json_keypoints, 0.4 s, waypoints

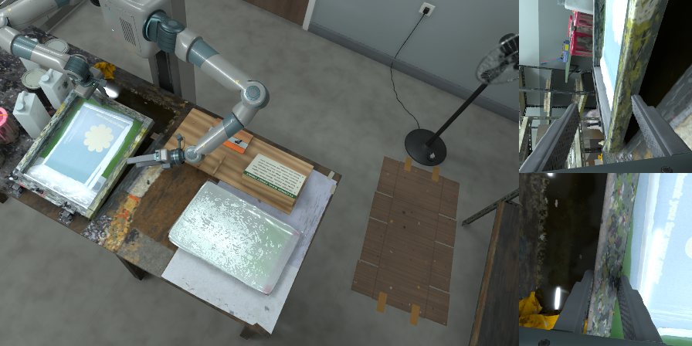R 366 67 135, -22 -4 -98, 96 17 -22, 32. L 509 403 138, 61 -74 -28, -40 2 -92, 70. Base. Camera 908 1150 1579, -42 -20 -88, -59 80 11
{"right": {"points": [391.9, 72.2, 251.8, 341.0, 62.8, 140.5, 390.9, 71.4, 129.0]}, "left": {"points": [435.5, 492.2, 171.5, 490.8, 404.1, 96.5, 526.9, 402.6, 179.2]}, "base": [0.0, 0.0, 0.000]}

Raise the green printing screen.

{"right": {"points": [423.0, 78.0, 313.9, 363.1, 67.5, 208.2, 403.4, 74.6, 193.6]}, "left": {"points": [445.2, 479.7, 166.4, 500.5, 391.7, 91.4, 536.6, 390.1, 174.1]}, "base": [-0.1, 0.0, 0.000]}
